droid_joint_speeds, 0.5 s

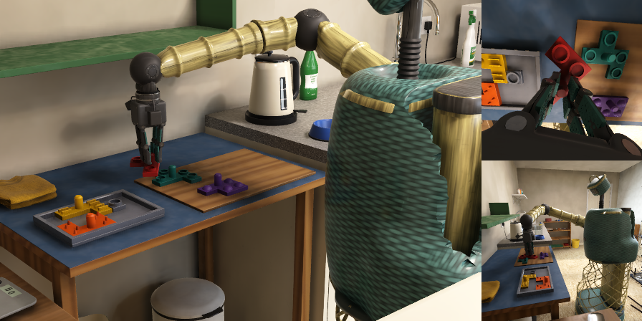R joints 110 8 76 89 111 80 -92, 704 194 123, 0 -1 -100, -21 -98 1, 17. Torso joints 557. Camera -773 1194 709, 71 -63 -32, -67 -75 0

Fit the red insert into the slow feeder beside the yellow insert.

[-0.12, -0.25, 0.14, -0.19, -0.09, 0.08, -1.16, 0.99, 0.000]
